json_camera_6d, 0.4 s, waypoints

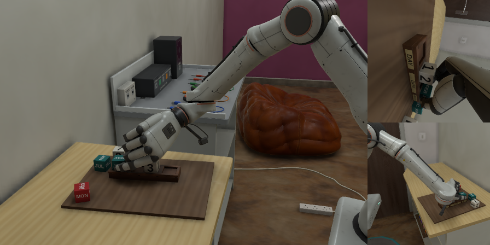R -174 114 1074, -85 43 30, -14 37 -92, 21, tips 21 36 177, 21 93 178, 9 64 89, -15 60 79, -31 59 72. Camera 562, -2 -92 -38
{"arm": {"position": [-0.174, 0.114, 1.074], "rotation": [0.506, 0.824, 0.257, -0.136, 0.370, -0.919], "gripper": 0.021, "thumb": [0.021, 0.036, 0.177], "index": [0.021, 0.093, 0.178], "middle": [0.009, 0.064, 0.089], "ring": [-0.015, 0.060, 0.079], "little": [-0.031, 0.059, 0.072]}}

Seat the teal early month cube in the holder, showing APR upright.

{"arm": {"position": [-0.174, 0.104, 1.071], "rotation": [0.506, 0.823, 0.257, -0.136, 0.370, -0.919], "gripper": 0.038, "thumb": [0.022, 0.024, 0.177], "index": [0.021, 0.106, 0.178], "middle": [0.009, 0.062, 0.098], "ring": [-0.015, 0.059, 0.085], "little": [-0.031, 0.056, 0.079]}}
